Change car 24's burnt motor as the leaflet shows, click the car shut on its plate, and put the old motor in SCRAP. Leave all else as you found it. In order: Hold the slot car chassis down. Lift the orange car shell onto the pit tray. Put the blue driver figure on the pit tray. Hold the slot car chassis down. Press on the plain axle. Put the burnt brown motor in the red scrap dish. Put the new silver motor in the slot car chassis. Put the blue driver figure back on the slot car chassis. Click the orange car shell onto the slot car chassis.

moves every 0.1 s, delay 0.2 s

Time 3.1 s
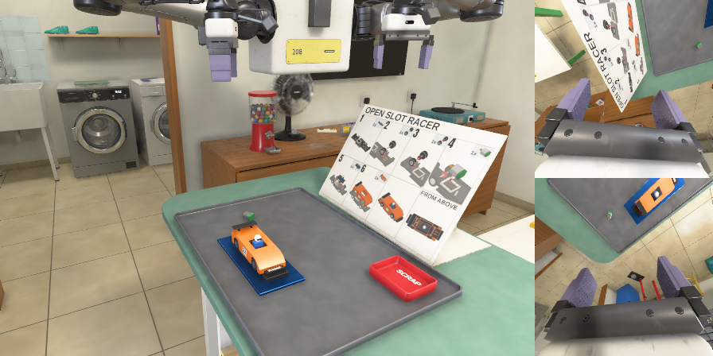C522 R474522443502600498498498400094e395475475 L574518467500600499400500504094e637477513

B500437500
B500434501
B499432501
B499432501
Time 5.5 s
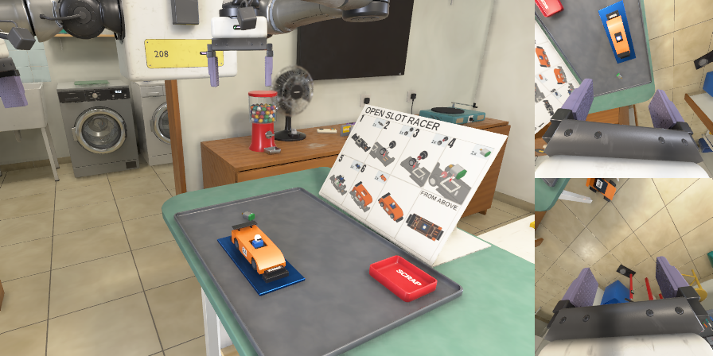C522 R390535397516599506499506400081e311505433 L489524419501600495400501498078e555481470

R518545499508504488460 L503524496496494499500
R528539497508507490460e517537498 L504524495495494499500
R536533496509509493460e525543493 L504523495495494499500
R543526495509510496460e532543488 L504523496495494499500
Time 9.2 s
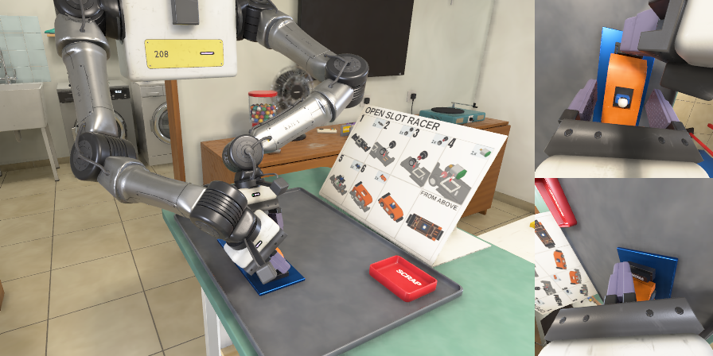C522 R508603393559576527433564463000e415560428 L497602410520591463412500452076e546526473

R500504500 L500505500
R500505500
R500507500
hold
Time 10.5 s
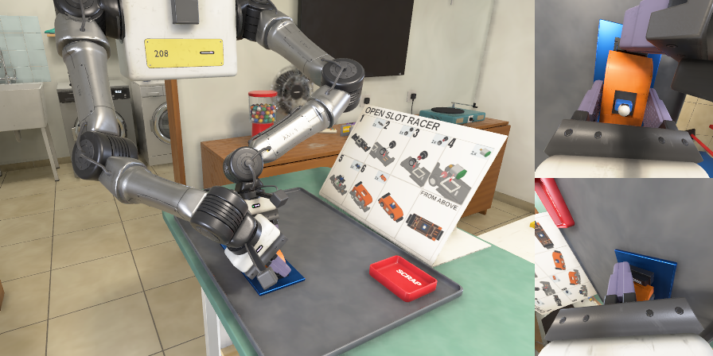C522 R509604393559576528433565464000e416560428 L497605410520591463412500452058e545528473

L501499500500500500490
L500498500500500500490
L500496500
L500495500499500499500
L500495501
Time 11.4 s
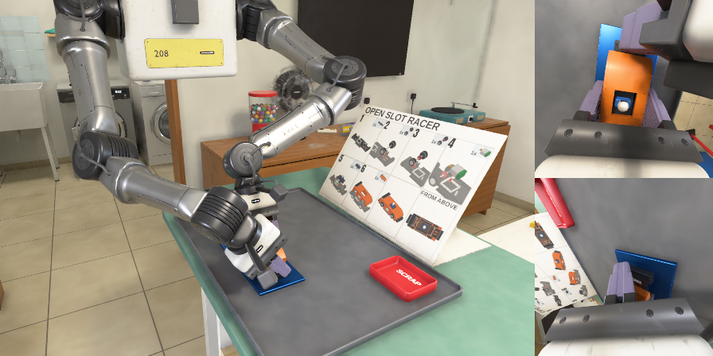C522 R509604393559576528433565464000e416560428 L497602409520591463412500452058e546526473

hold
hold
L499495503
L498488505
L500479506
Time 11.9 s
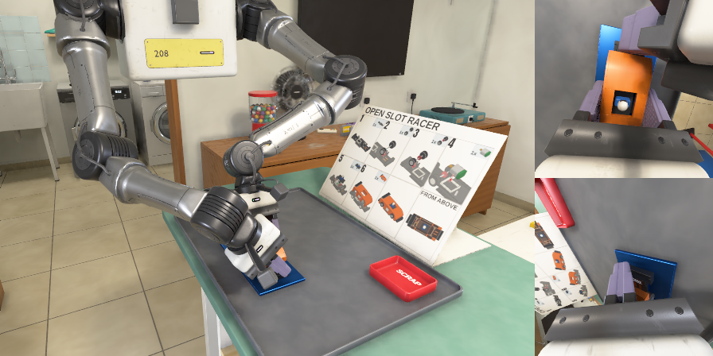C522 R509604393559576528433565464000e416560428 L497602410520591463412500452058e547526473

L503473509
L513479519
L522491530
L527499536
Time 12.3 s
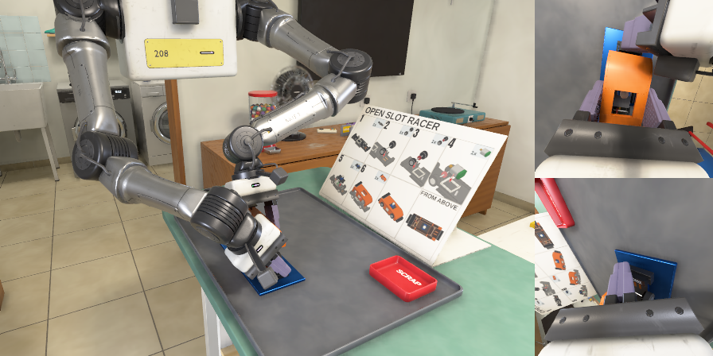C522 R509604393559576528433565464000e416560429 L498592413520591463412500452058e553520475

L527504537
L525513534
L521523529500500499500
L514529519
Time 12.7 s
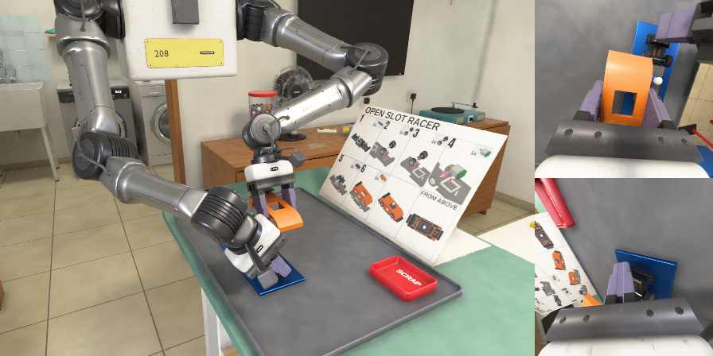C522 R509604393559576528433565464000e416560428 L509592429520591463412500452058e564520488

L507531511
L503527505
L501520502
L500512501
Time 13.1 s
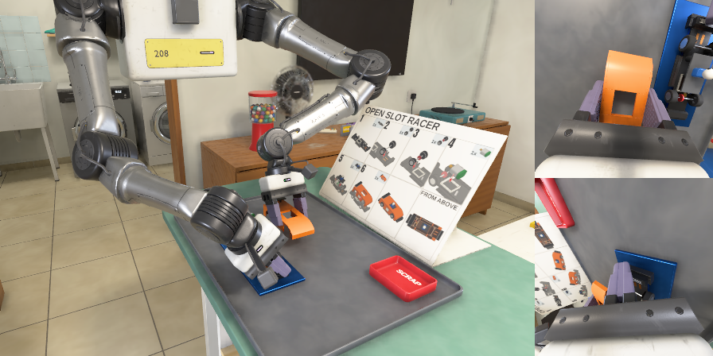C522 R509604393559576527433565464000e416560428 L514605436521590463412500452058e565526494

L500505500
L500502500
hold
hold
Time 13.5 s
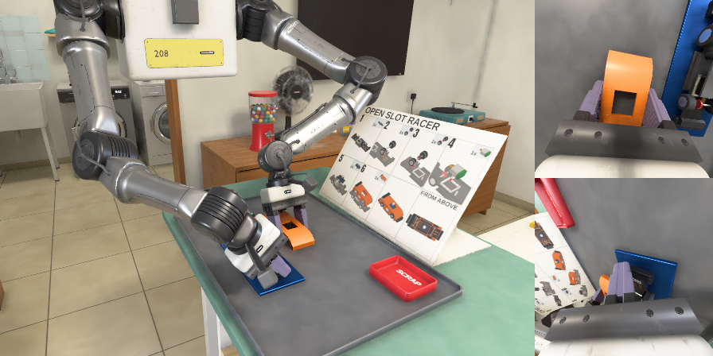C522 R509604393559576528433565464000e416560428 L514609436520591463412500453058e564528494

L500501500499499500514
hold
hold
hold
hold
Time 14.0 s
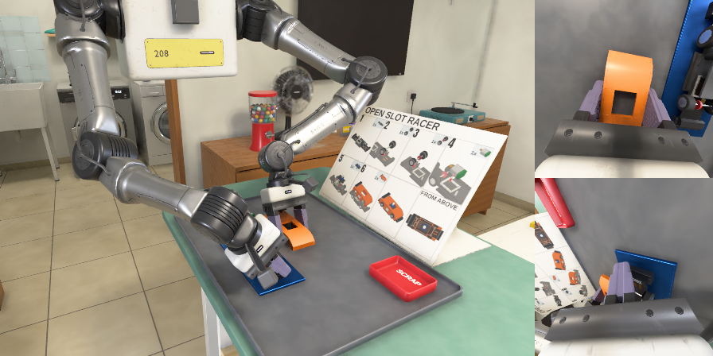C522 R509604393559576528433565464000e416560428 L514609436520591463412500452058e564528494

hold
hold
hold
L500498501
L500492501
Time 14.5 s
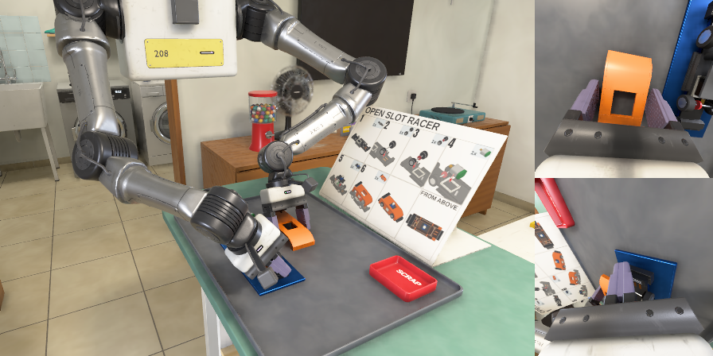C522 R509604393559576528433565464000e416560428 L514609436520590462412500452072e564528494

L500483500
L500473499
L495467492501500500500e504479489
L487467481502500501500
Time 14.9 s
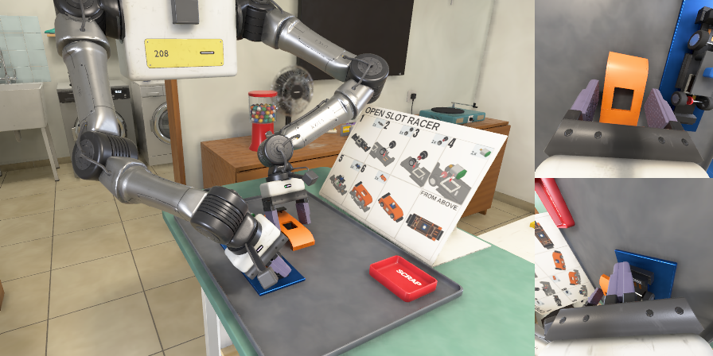C522 R509604393559576527433565464000e416560428 L514602436520590462412500452072e566524494

L479474470502500502500
L475487464503500502500
L474496463503501502500
L477498467502501502500
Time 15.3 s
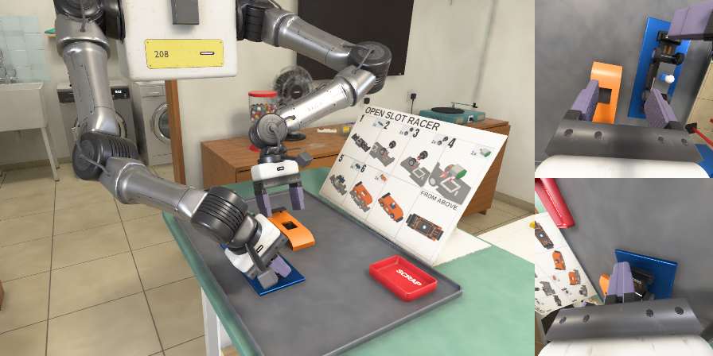C522 R509604393559576527433565464000e416560428 L506591424518592465412499452072e561518483

L482498474501500502500
L487499482501500501500
L492500489
L497500495
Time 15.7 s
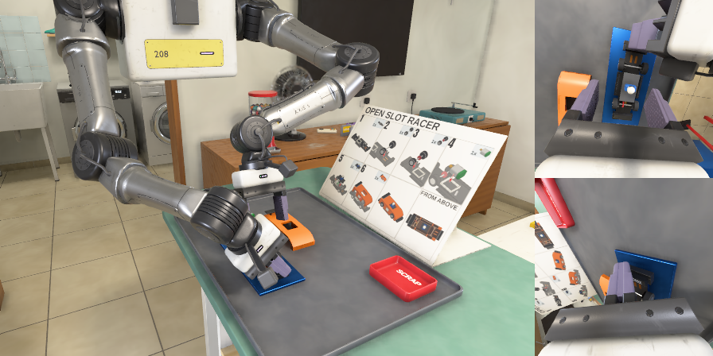C522 R509604393559576528433565464000e416560428 L498591412516593468412498452072e552519473

L500500499
hold
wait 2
L499505500500500500464
L499511499
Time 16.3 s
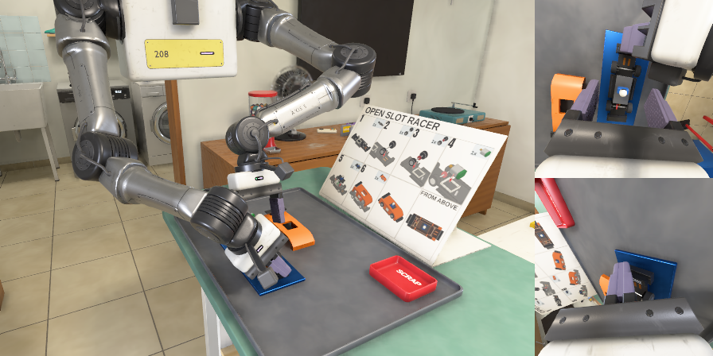C522 R509604393559576527433565464000e416560428 L498591410516593467412498453072e551519472

L499516500
L499518500
L500516500
L500512500
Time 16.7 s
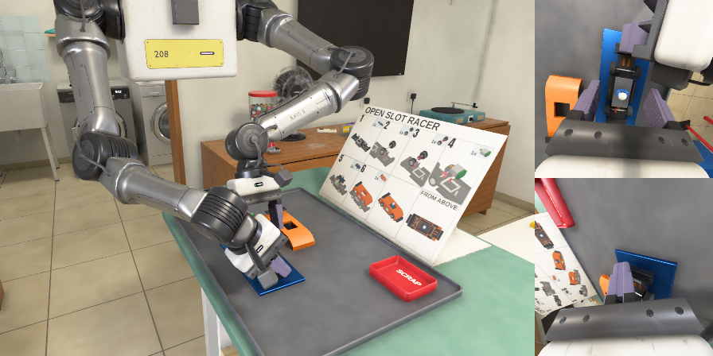C522 R509604393559576527433565464000e416560428 L497596410516593468412498453059e549523472

L500508501
L500505501
L500502500
hold
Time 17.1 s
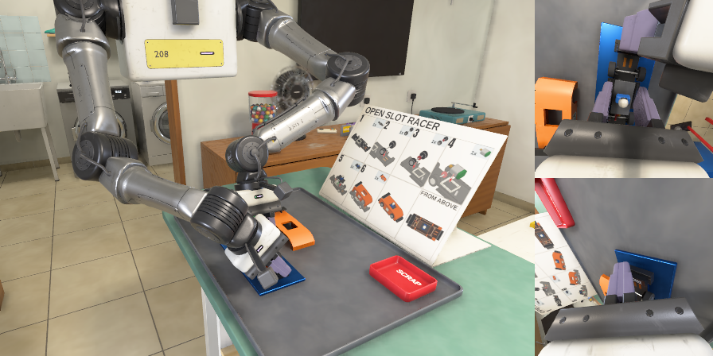C522 R509604393559576527433565464000e416560428 L497600410516593468412498453036e548525473

hold
hold
L500500501500500500480
hold
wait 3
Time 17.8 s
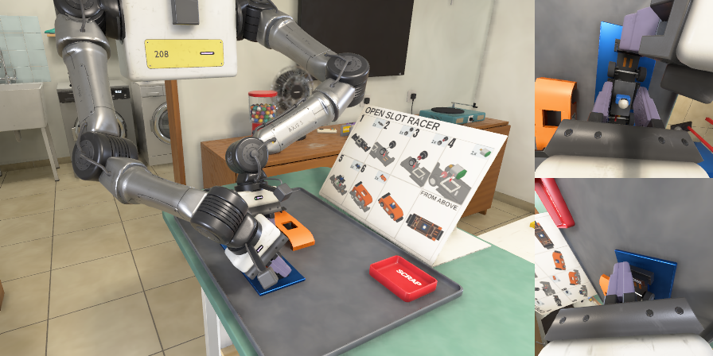C522 R509604393559576527433565464000e416560428 L497601410516593467412498453031e547525473

hold
L500499500
L500497500500500500493
L500492501500500500504
